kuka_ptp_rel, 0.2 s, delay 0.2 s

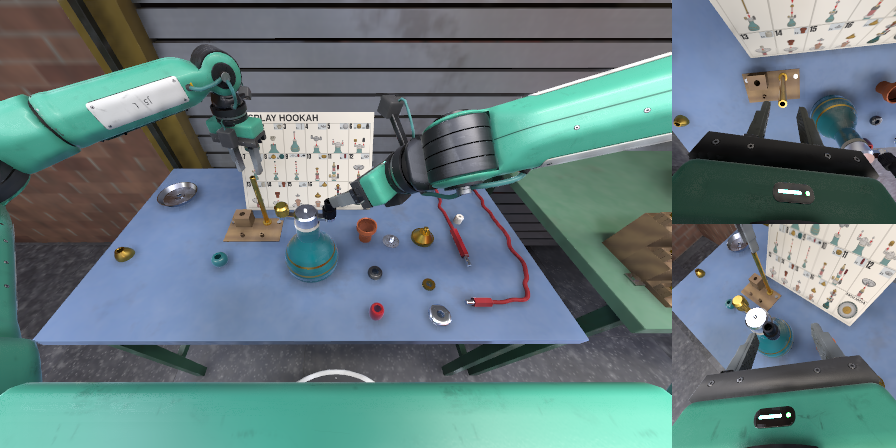R joints 134 38 -120 135 -110 36 66, 475 -30 259, 49 54 -68, 74 -68 -1, 78. L joints 102 41 -90 93 -81 97 37, 620 219 214, 0 -1 -100, -26 -96 1, 40. Torso joints 473. Base. Head 0 48. Camera 134 0 542, 67 0 -75, 0 -100 0

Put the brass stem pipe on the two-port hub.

R: PTP_REL {A1 6.87, A2 -5.36, A3 -13.07, A4 -2.57, A5 6.07, A6 -18.83, A7 -11.19}
L: PTP_REL {A1 -0.02, A2 0.08, A3 0.00, A4 0.11, A5 -0.02, A6 -0.05, A7 0.02}
